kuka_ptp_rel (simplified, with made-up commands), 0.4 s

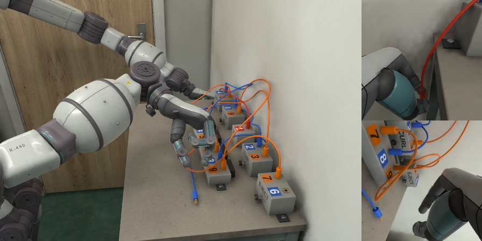R joints 44 44 -39 108 -16 -101 19, 675 -446 953, -10 -82 -56, 98 -17 7, 9, tips 21 37 153, 23 79 155, 9 54 93. L joints 75 30 -90 58 44 -14 81, 903 130 726, 15 -53 -83, -98 -21 -4, 1, tips 22 -42 153, 24 -71 155, 9 -55 92. Torso joints 525. Camera 537 -1015 1372, 16 87 -47, 98 -19 -2

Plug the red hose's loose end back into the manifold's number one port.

R: GRIP(8.9)
L: PTP_REL {A1 0.62, A2 1.49, A3 0.16, A4 2.09, A5 0.47, A6 -0.92, A7 -0.27}
L: GRIP(0.0)
L: SET_thumb({thumb_x 0.5, thumb_y -4.0, thumb_z -1.0})
L: SET_index({index_x 1.0, index_y 2.3, index_z -0.5})
L: SET_middle({middle_x 0.0, middle_y 0.2, middle_z -4.7})
